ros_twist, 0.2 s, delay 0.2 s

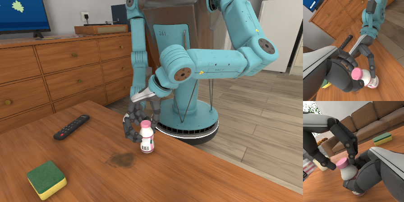R 609 177 503, 20 92 -34, 98 -21 0, 36, tips 16 22 124, 21 74 125, 4 72 125. L 611 181 550, 0 1 -100, -17 99 1, 38, tips 16 -20 124, 24 -73 125, 6 -73 125. Camera 942 481 837, -69 -58 -43, -63 78 -3

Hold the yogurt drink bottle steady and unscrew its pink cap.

right_twist: {linear: {x: 0.001, y: -0.001, z: 0.000}, angular: {x: 0.00, y: 0.00, z: 0.00}}
right_gripper: {position: 0.022}
right_thumb: {thumb_x: 0.000, thumb_y: 0.000, thumb_z: 0.000}
right_index: {index_x: 0.000, index_y: 0.000, index_z: 0.000}
right_middle: {middle_x: 0.000, middle_y: 0.000, middle_z: 0.000}
left_twist: {linear: {x: 0.001, y: -0.001, z: 0.000}, angular: {x: 0.00, y: 0.00, z: 0.00}}
left_gripper: {position: 0.033}
left_thumb: {thumb_x: -0.004, thumb_y: -0.020, thumb_z: 0.001}
left_index: {index_x: 0.000, index_y: 0.025, index_z: 0.000}
left_middle: {middle_x: 0.001, middle_y: 0.026, middle_z: 0.001}
